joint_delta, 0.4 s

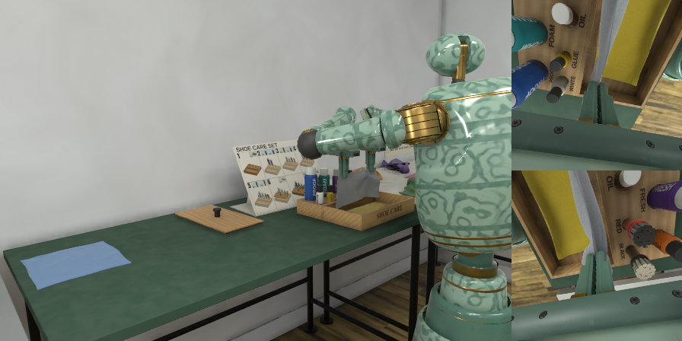R joints 89 29 -78 107 126 -122 29, 454 -98 169, 0 0 -100, 100 0 0, 2. L joints 85 23 -74 103 126 -129 34, 455 68 167, 0 0 -100, -100 0 0, 2. Torso joints 301. Base. Camera -498 1275 466, 76 -62 -18, -64 -77 -3

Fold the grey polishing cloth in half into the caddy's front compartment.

R460492506478452510473498 L460495508484454505474498 B500500500
